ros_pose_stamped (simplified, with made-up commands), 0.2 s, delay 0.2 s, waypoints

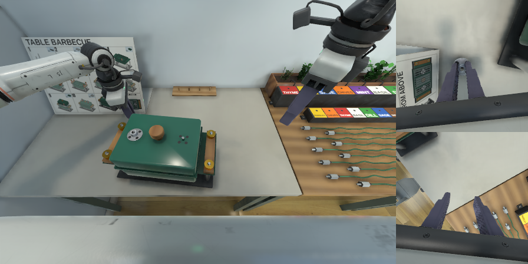R 401 -249 1013, 0 0 -100, 77 -64 0, 52. L 532 273 836, 0 0 -100, -97 -26 0, 16. Base. Head 0 55. Camera 143 0 1294, 57 0 -82, 0 -100 0
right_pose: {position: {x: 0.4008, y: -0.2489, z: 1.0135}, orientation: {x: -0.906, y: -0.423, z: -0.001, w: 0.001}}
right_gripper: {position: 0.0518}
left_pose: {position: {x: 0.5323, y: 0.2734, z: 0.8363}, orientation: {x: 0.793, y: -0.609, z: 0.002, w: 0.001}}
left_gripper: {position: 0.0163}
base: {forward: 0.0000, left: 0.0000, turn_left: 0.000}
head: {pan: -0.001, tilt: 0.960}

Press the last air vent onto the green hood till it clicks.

right_pose: {position: {x: 0.4006, y: -0.2495, z: 1.0131}, orientation: {x: -0.905, y: -0.424, z: -0.001, w: 0.001}}
left_pose: {position: {x: 0.5095, y: 0.2445, z: 0.9336}, orientation: {x: 0.839, y: -0.543, z: 0.001, w: 0.000}}
left_gripper: {position: 0.0001}
base: {forward: -0.0001, left: 0.0000, turn_left: -0.001}
head: {pan: -0.006, tilt: 0.960}
